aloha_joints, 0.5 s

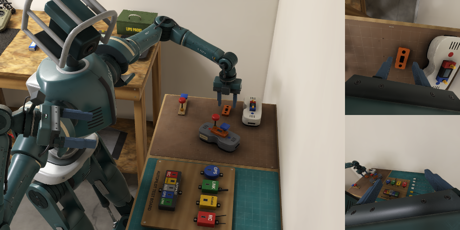R joints 24 69 59 139 -64 90 20, 261 -279 461, 79 54 -29, 58 -81 8, 110. L joints 81 85 -95 93 -94 73 106, 400 520 44, 5 3 -100, 99 11 6, 52. Torso joints 412. Base. Camera 774 -985 1162, -30 73 -61, 92 39 1
[1.409, 1.476, -1.656, 1.619, -1.643, 1.277, 1.842, 0.47, 0.426, 1.201, 1.033, 2.426, -1.115, 1.572, 0.357, 1.00, 0.412, 0.000, 0.000, 0.000]

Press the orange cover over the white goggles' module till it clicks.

[1.351, 1.412, -1.678, 1.514, -1.587, 1.240, 1.787, 0.18, 0.426, 1.201, 1.033, 2.426, -1.116, 1.572, 0.356, 1.00, 0.412, 0.000, 0.000, 0.000]
